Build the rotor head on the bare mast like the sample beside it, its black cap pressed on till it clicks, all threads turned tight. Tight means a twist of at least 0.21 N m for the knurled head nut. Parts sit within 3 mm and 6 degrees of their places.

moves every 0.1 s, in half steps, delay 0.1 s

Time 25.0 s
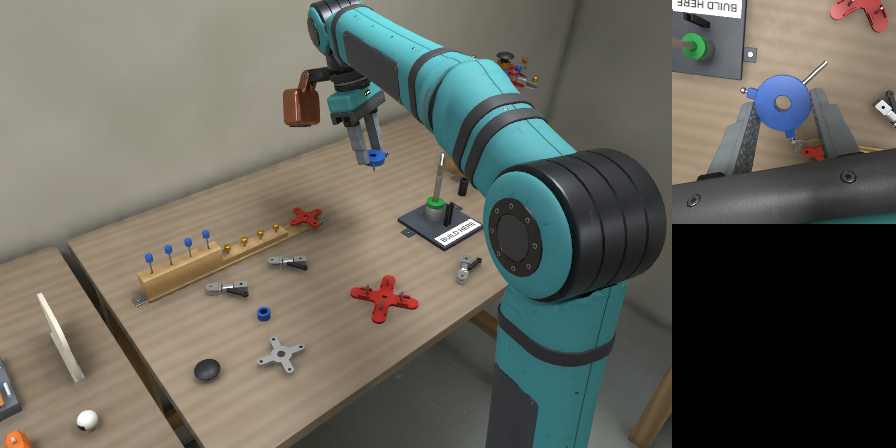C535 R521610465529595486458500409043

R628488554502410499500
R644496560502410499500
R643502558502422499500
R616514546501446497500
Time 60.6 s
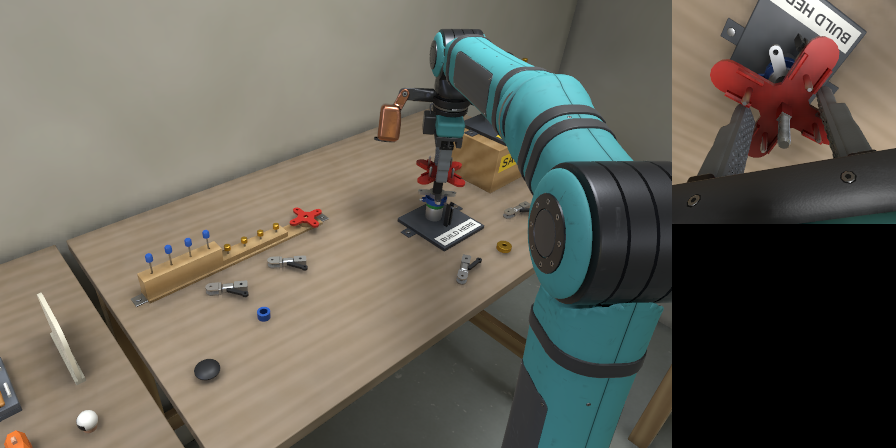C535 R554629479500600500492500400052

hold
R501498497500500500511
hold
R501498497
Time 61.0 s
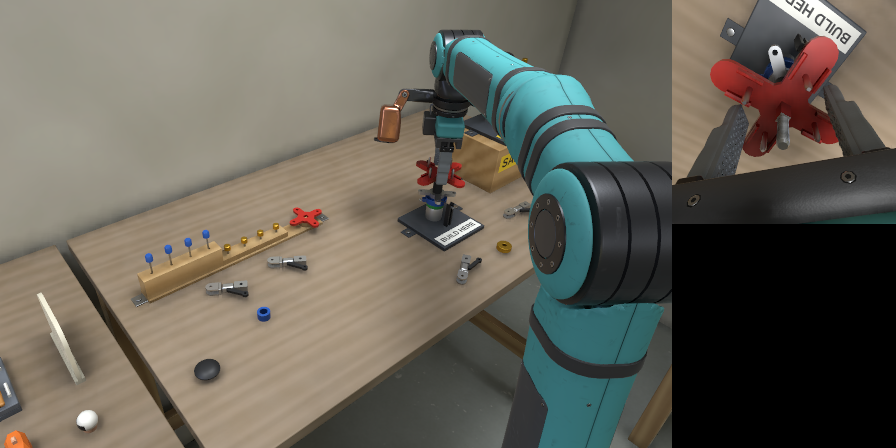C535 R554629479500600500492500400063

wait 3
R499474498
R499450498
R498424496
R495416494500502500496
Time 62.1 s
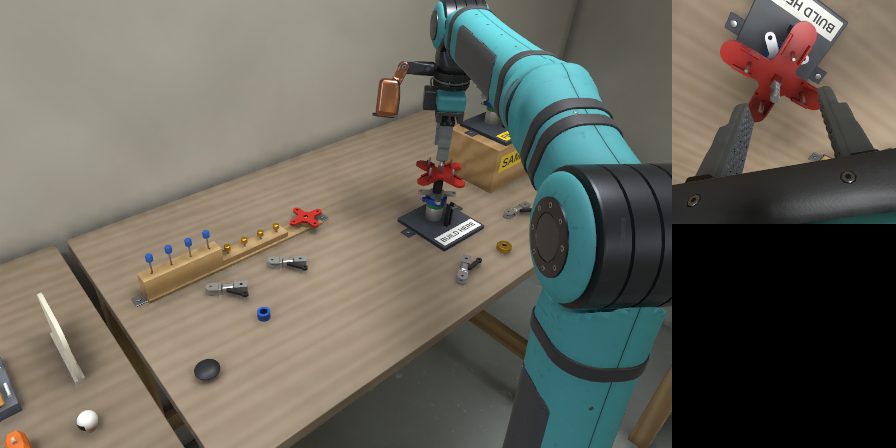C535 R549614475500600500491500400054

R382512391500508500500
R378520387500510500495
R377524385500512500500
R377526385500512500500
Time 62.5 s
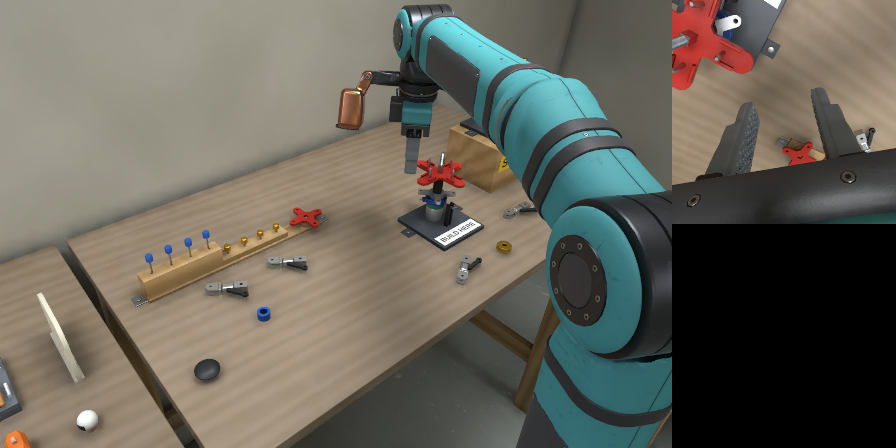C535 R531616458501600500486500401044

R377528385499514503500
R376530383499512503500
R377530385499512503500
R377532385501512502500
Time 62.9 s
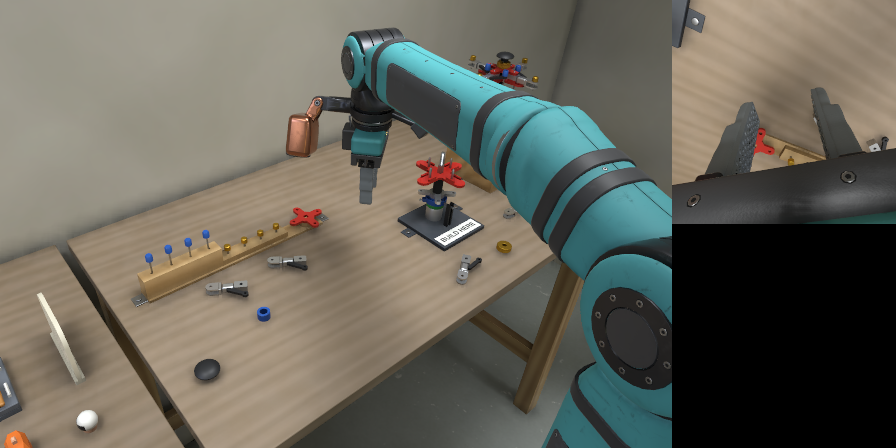C535 R511621440501600500479500402044

R378534387501514502500
R380538386499514503500
R385548392499512503500
R392556400499510503500
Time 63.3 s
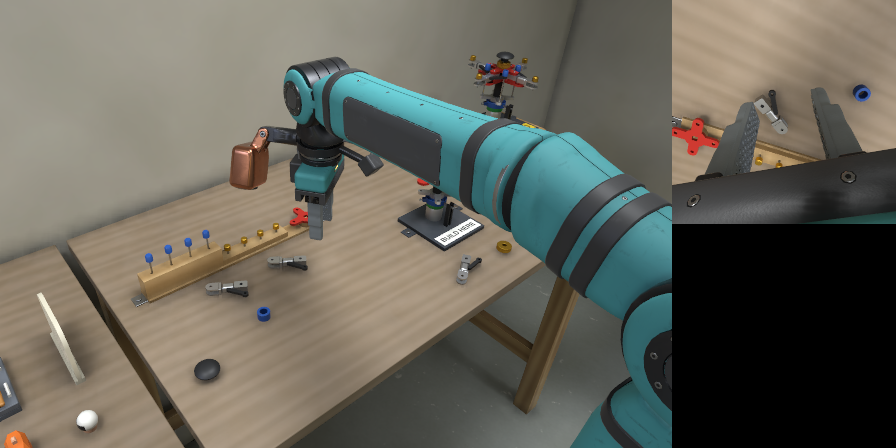C535 R492627422501600501472501404044

R408568414
R426574430499506503500
R451574454
R472566473
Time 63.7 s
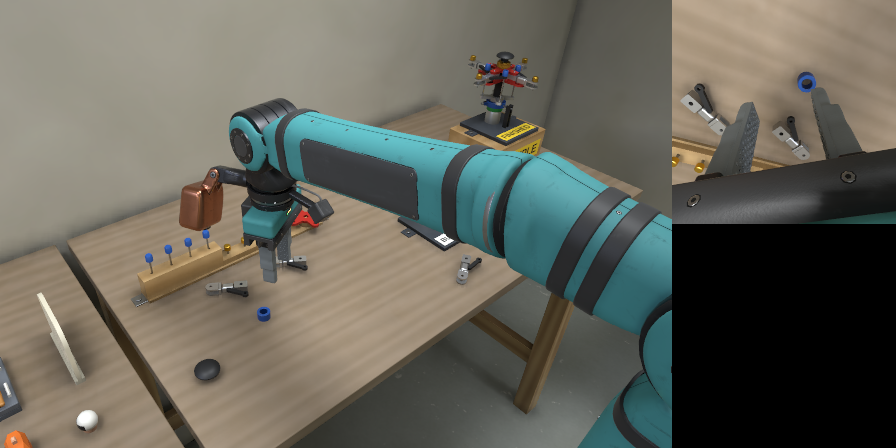C535 R477637409500600500468501405044

R488544488
hold
R501506497500500500500
hold
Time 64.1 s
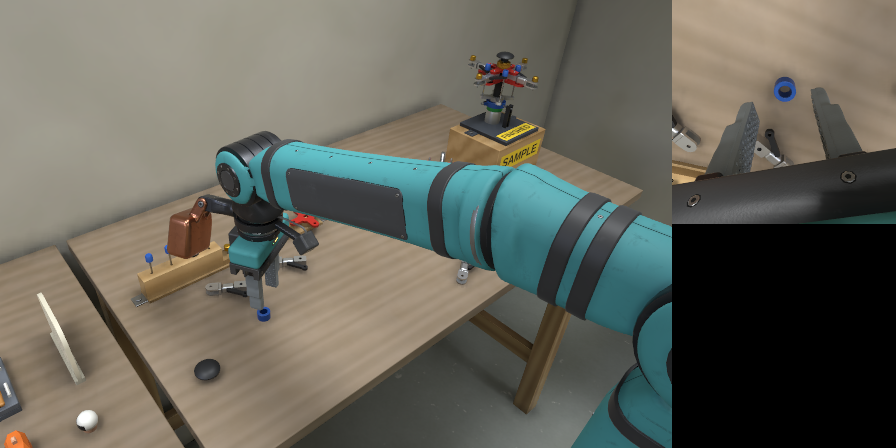C535 R475645407500600500468500405044

hold
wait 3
R503498501
hold
hold
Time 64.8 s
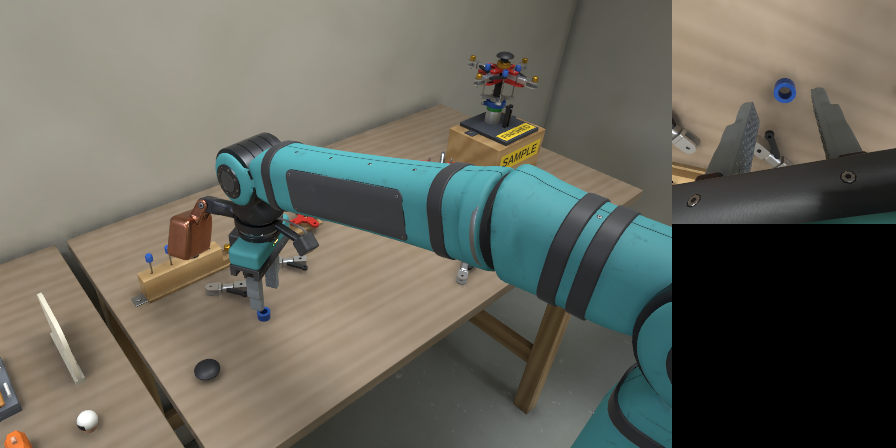C535 R475645407500600500468500405044

hold
hold
R497522499
R494542501
R492556502
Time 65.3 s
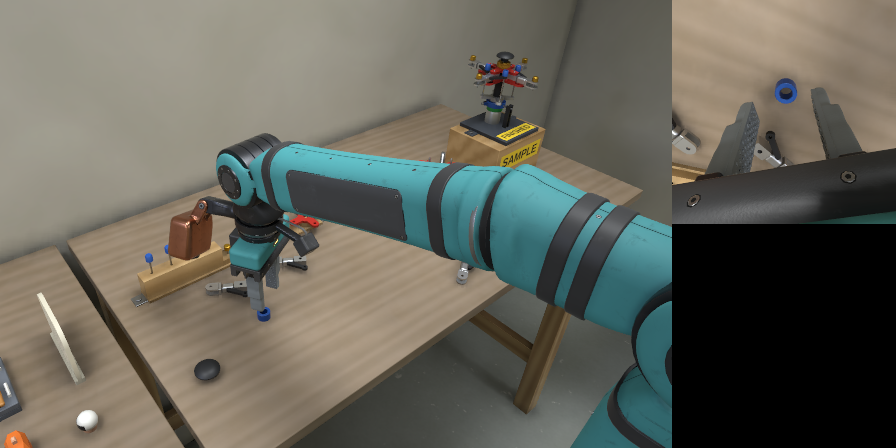C535 R474648407500600500468500405044

R494550501
R497536499
R501522497
R502510499
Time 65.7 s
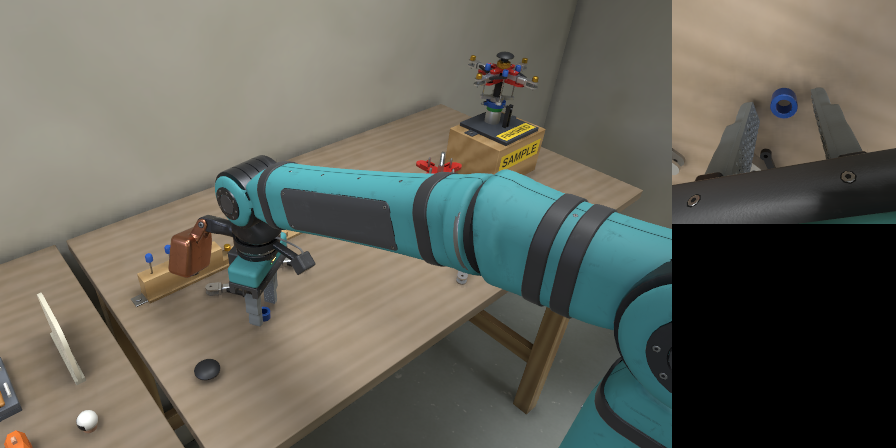C535 R474655407500600500468500405044

hold
hold
R502498499500500500460
R502498499500500500460
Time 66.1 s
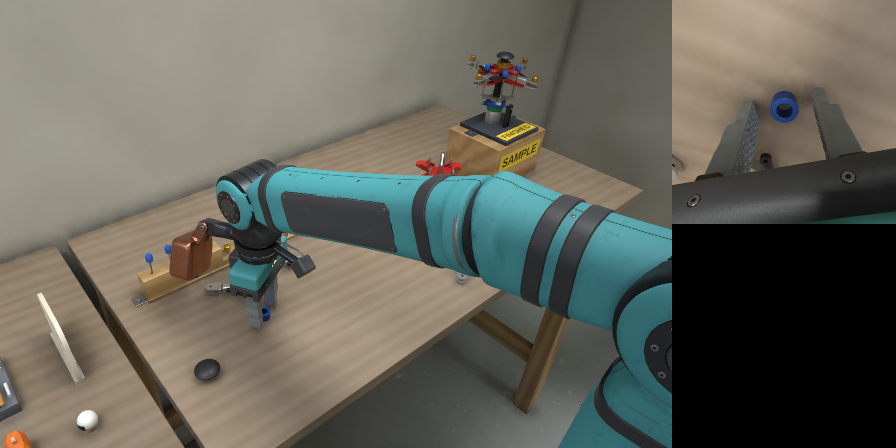C535 R474656407500600500468500405038

R502498499500500500462
hold
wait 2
R502470499
R503440501
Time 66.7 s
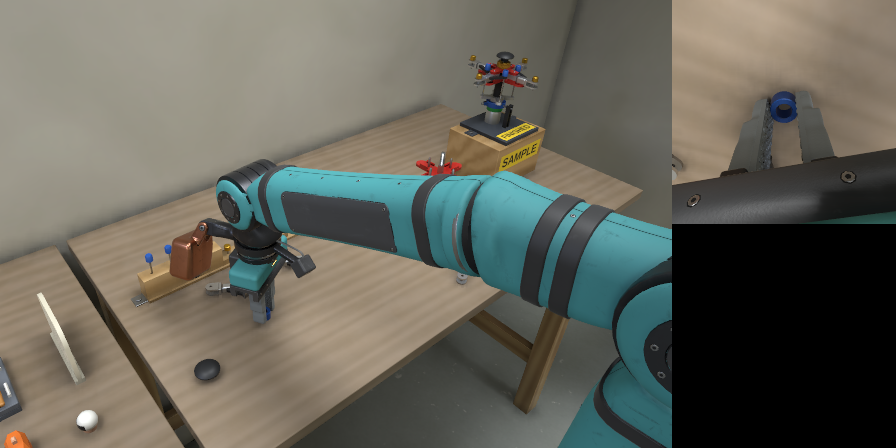C535 R474655407500600500468500405021

R509410505
R518396511
R531396523
R540402534
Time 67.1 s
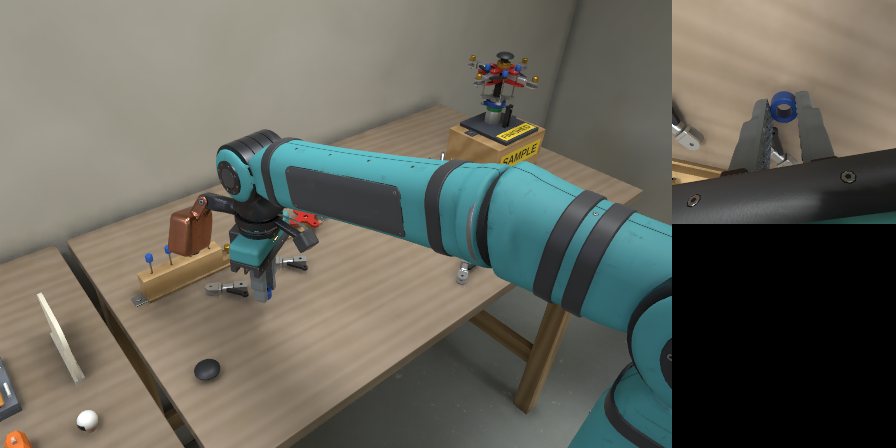C535 R476640409500600500468500405021

R555410548
R566420558
R581428571
R594438580
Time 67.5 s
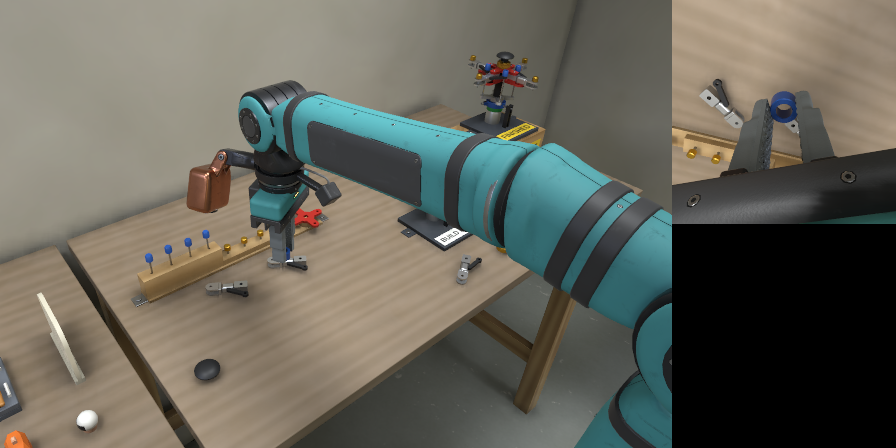C535 R485627418500600500468500405021

R606450592502502499500
R614458600
R620466603
R623470606
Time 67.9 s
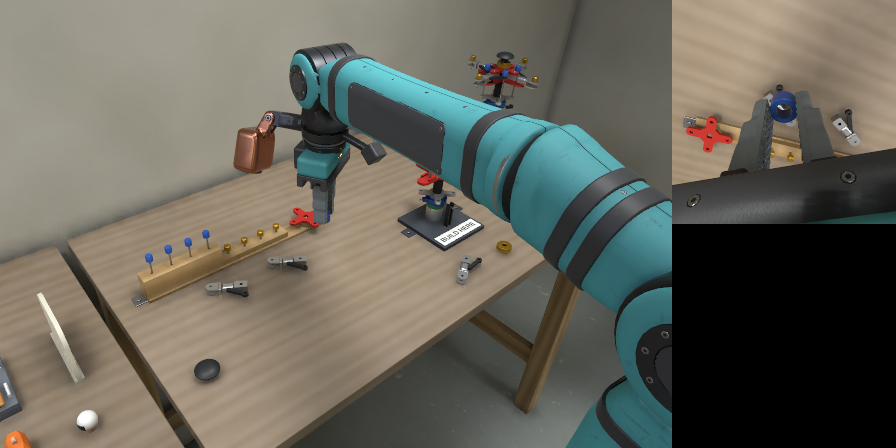C535 R502619433499600500467500406021

R624474608501502497500
R624476608
R624474608
R624476608
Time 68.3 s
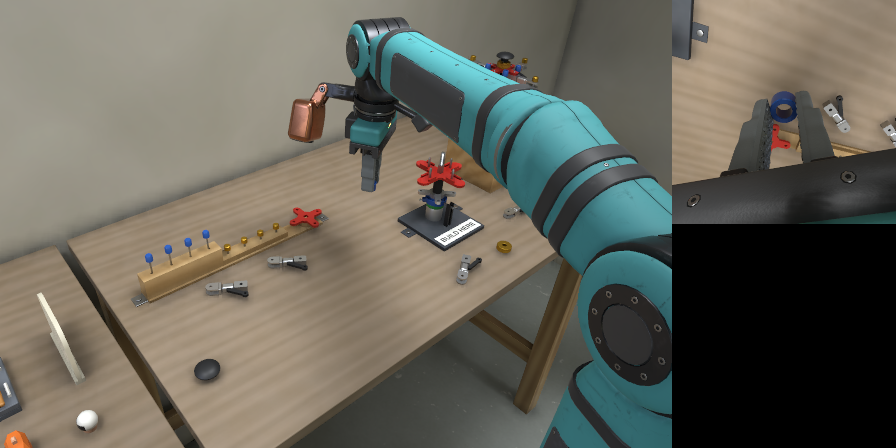C535 R522615450499600500466500406021

R624476608
R624478608
R618482604
R609488595
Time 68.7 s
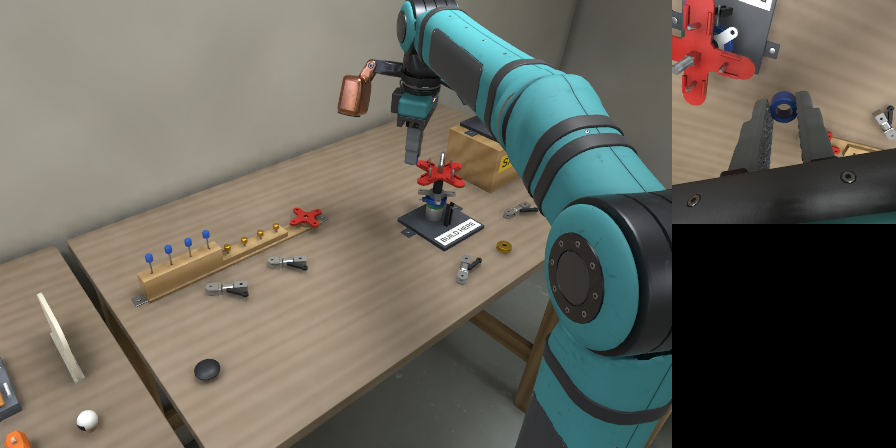C535 R542612468500600500466500406021

R585500575
R562510553
R535510528
hold
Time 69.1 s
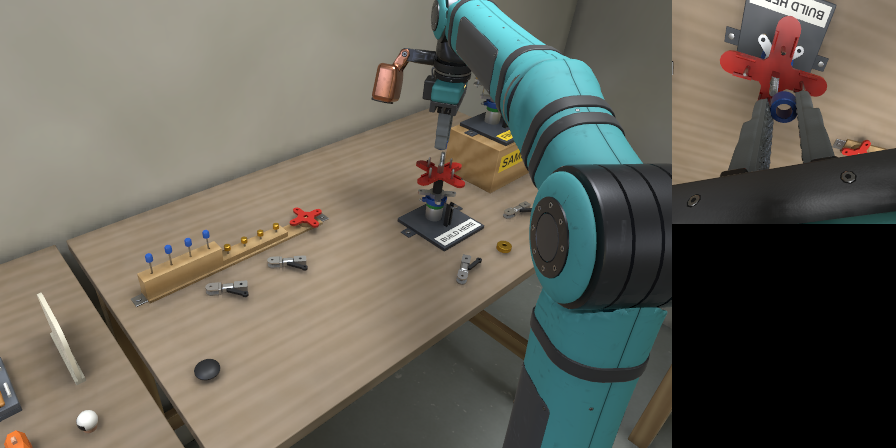C535 R554612479500600500466500406021

R503500503500502500500
R499498498
hold
hold
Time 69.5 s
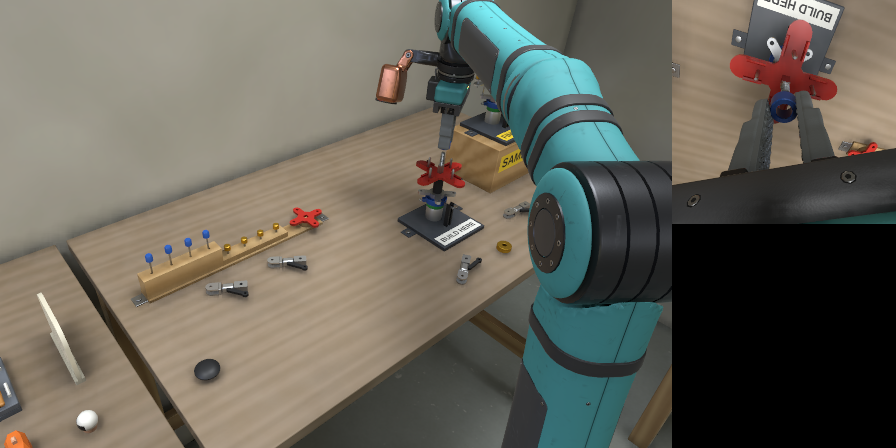C535 R554613479500600500465500406021

R500508496
R500520496
R501534497
R501538497
R499540498
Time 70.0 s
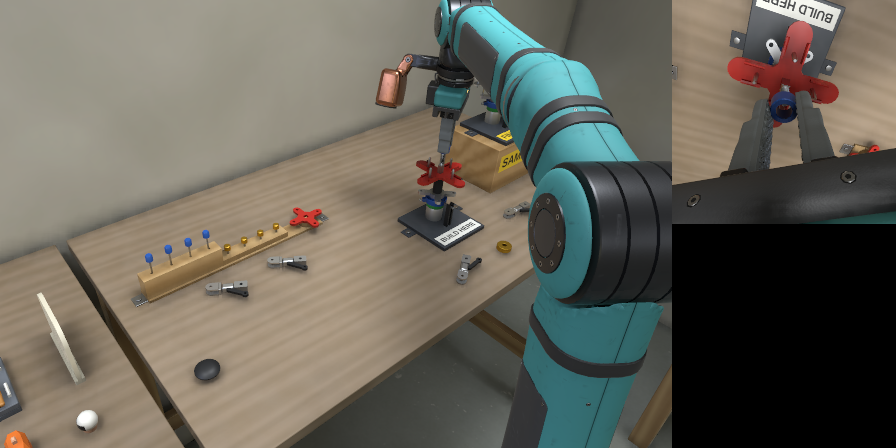C535 R554616479500600500465500406021

R499538498
R498534496
R500532496
R501526497
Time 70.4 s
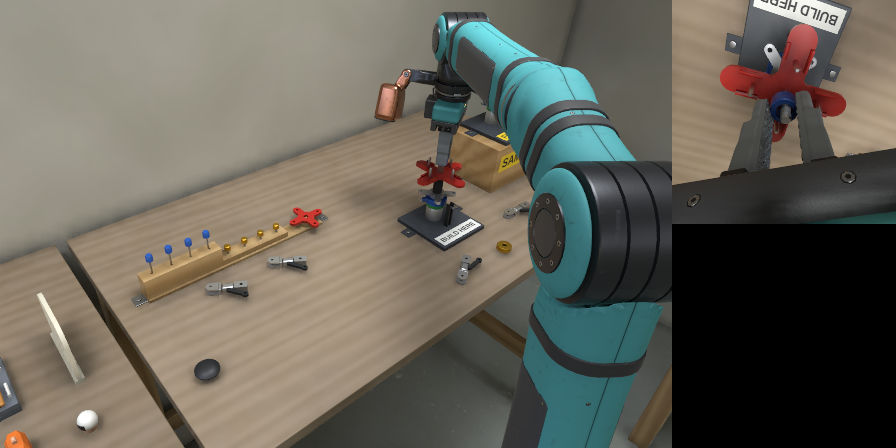C535 R554623479500600500465500406021

R501520497
R501510497
hold
hold
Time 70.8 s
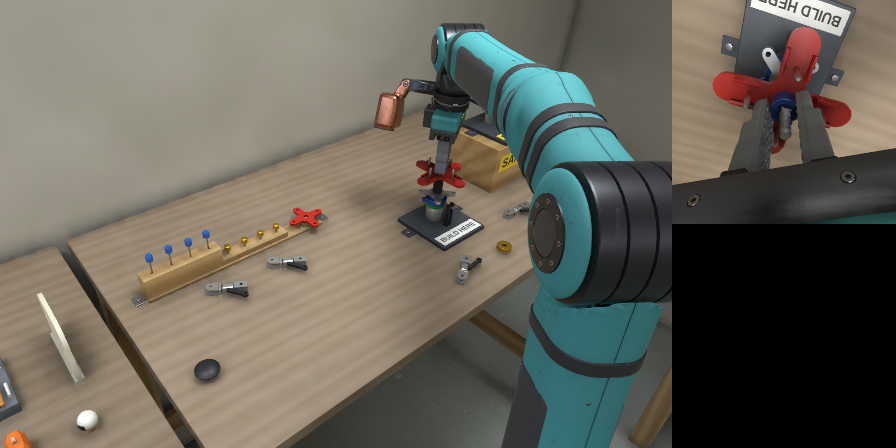C535 R554626479500600500465500406021

hold
R501498497502500499510
R501498497502500499508
hold
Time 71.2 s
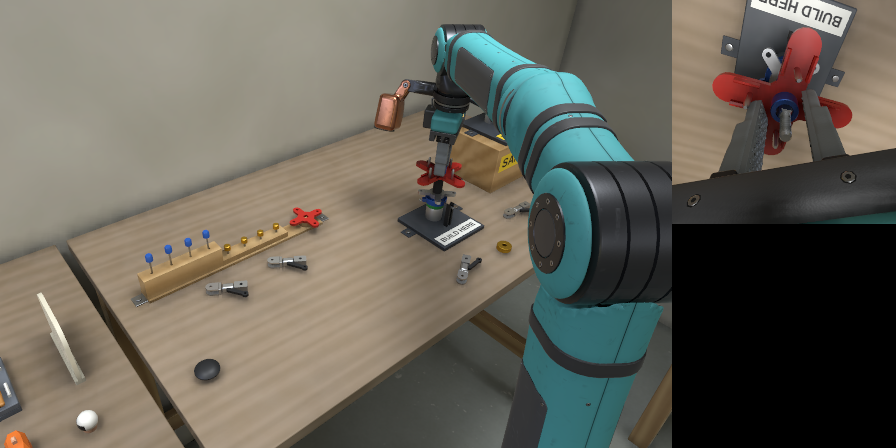C535 R554626479500600500465500406030

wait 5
R498496496
hold
hold
R498474496
R498450496500500500503
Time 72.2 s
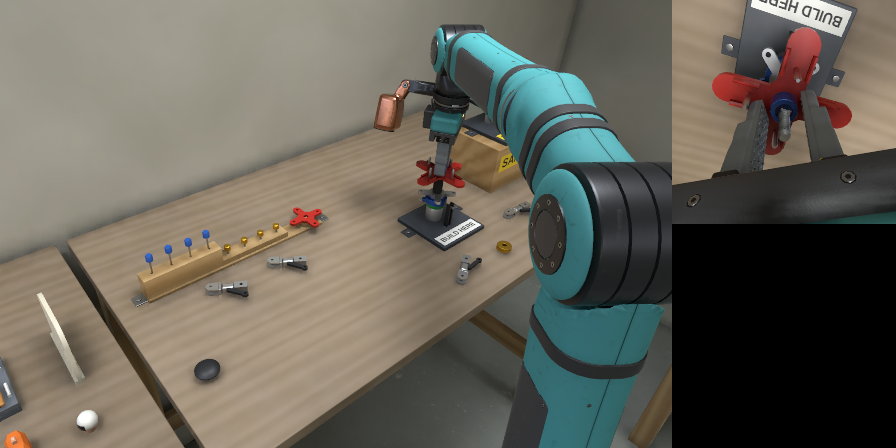C535 R554626479500600500465501406029

R499422489500498500500
R503412477500494500503
R509424439500474500500
R518446399500448500504
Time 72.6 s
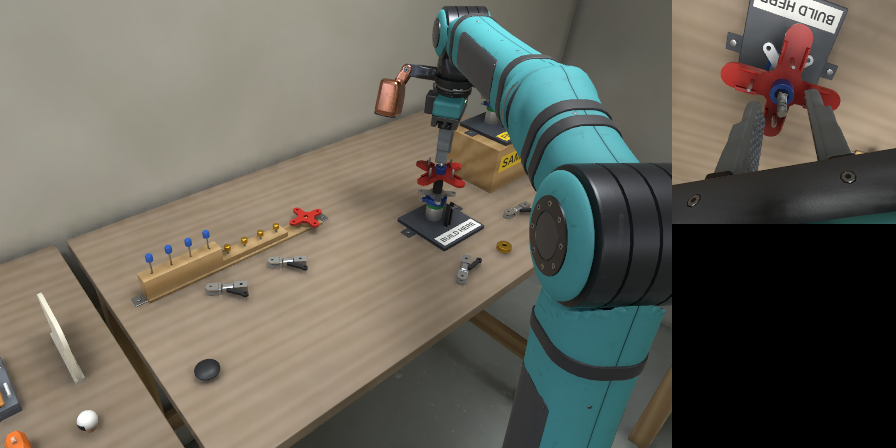C535 R554615477500600500467500406035

R524470366500418500500
R527484351500398500500
R526496360500394500500
R522506375497402499500
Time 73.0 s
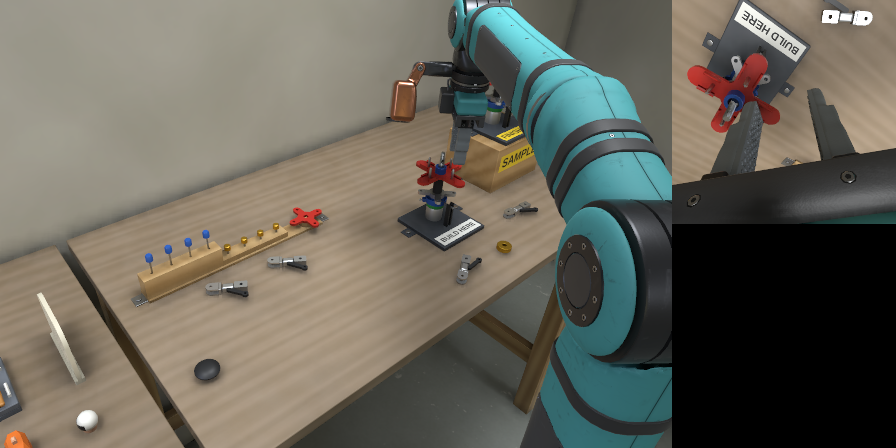C535 R558610457500600501510501401039

R518526399497410499500
R514552419497414499500
R510588440500406500500
R508616455500398500500
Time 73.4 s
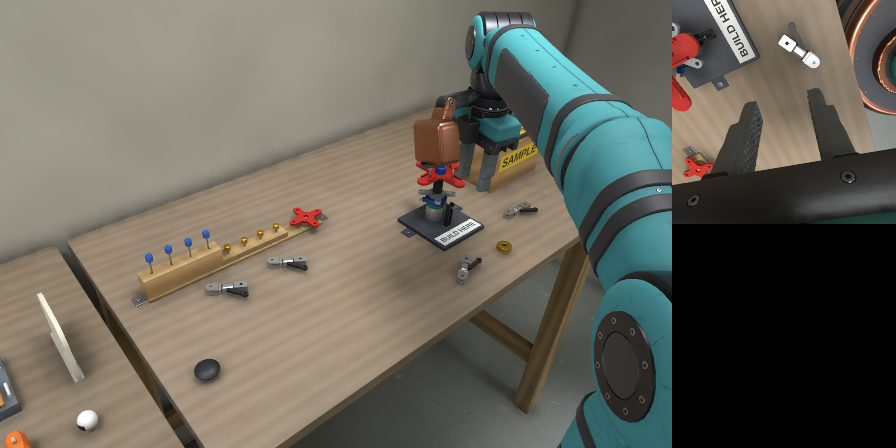C535 R561615441500600500558500419039

R506636469500400500500
R504638480499414498500
R503620488499442498500
R501590493500468500500
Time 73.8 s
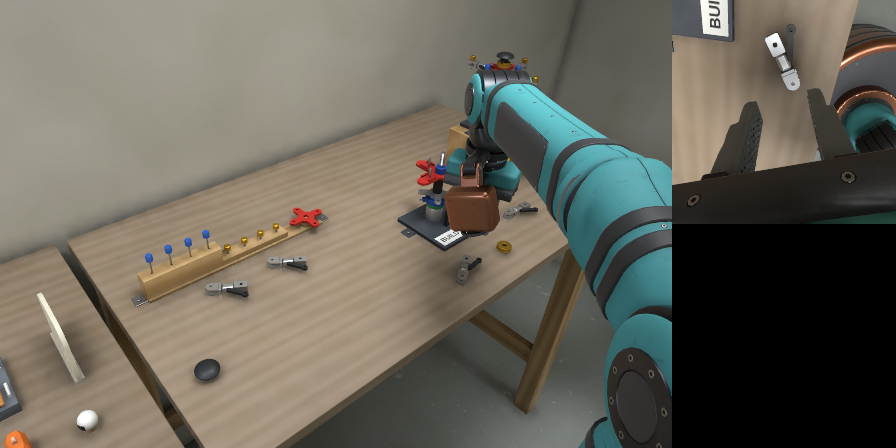C535 R561636436500600500592500460039

R502554495
hold
R501506497
hold
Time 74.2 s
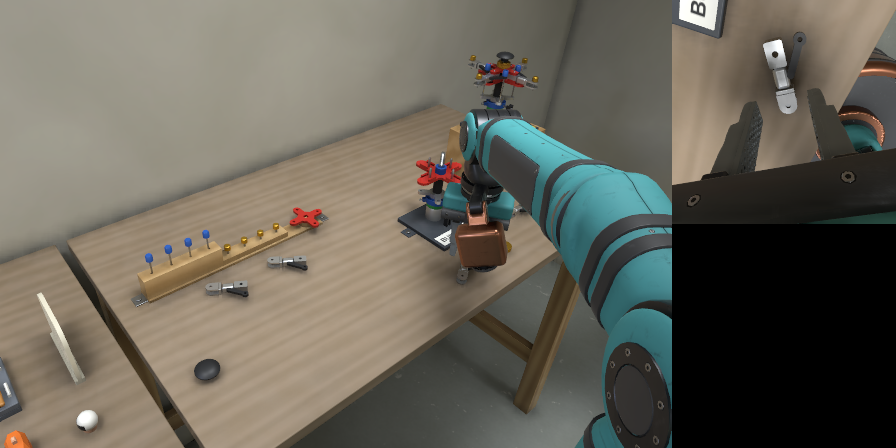C535 R562646436500600500595500468039

hold
R497520488
R493540481
R494554478
R495550485
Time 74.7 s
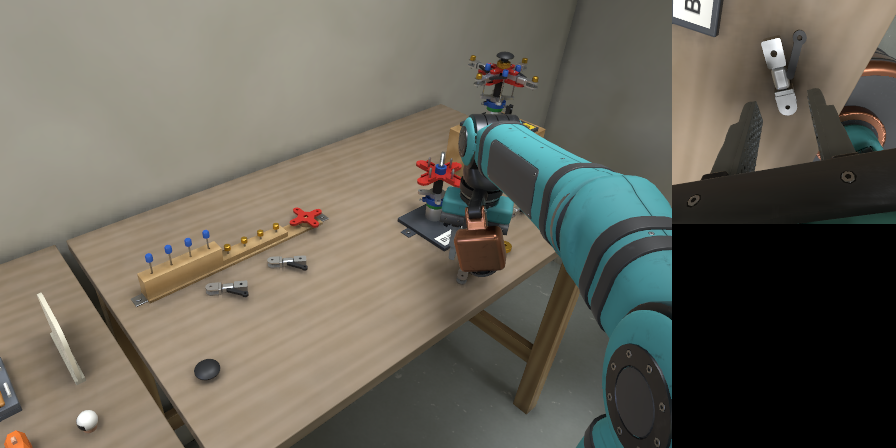C535 R561650434500600500595500468039

R498536492
R500524496
hold
hold
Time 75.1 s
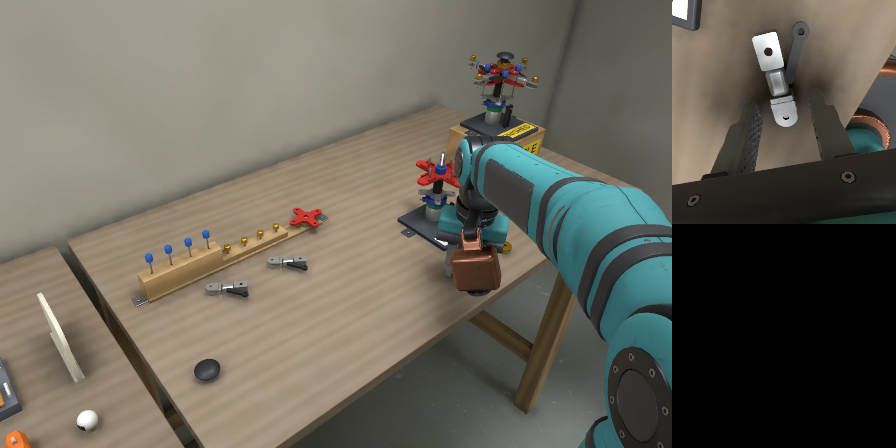C535 R561656433500600500595500468039

hold
R500498500500500500461
hold
hold
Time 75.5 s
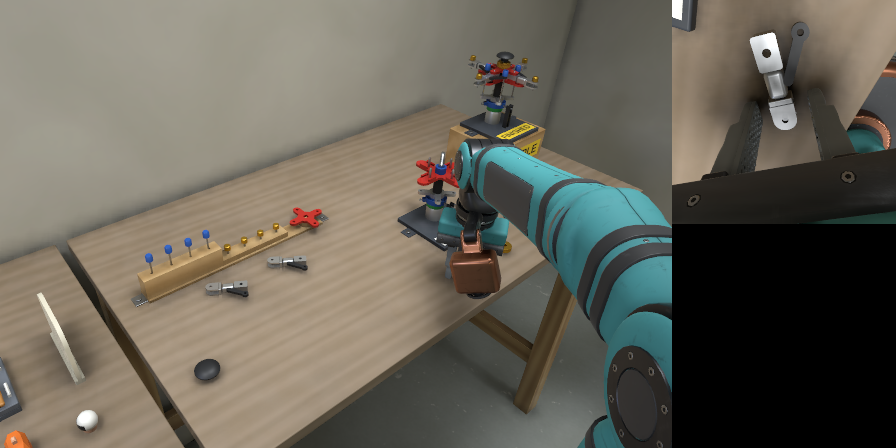C535 R561656433500600500595500468024

hold
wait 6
R502472499
R500442500500502500500
R496404506500510500500
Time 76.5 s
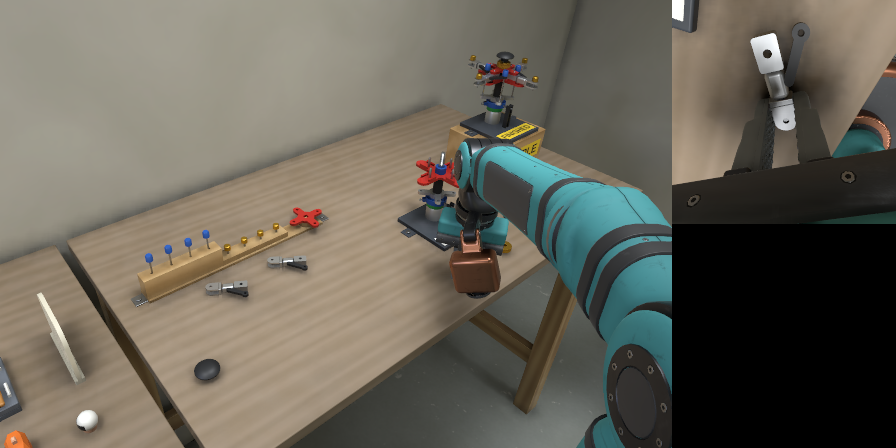C535 R561655433500600500595500468017

R491382513500520500500
R481376526500530500500
R473384541500538500500
R464400556500540500500
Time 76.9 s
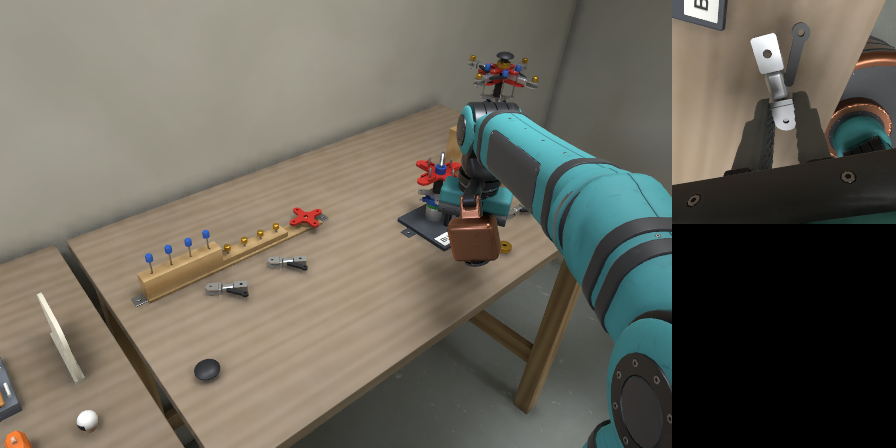C535 R559637436500600500591500458017

R455414569500540500500
R445430587500542500500
R435442598500544500500
R430454607501542502500
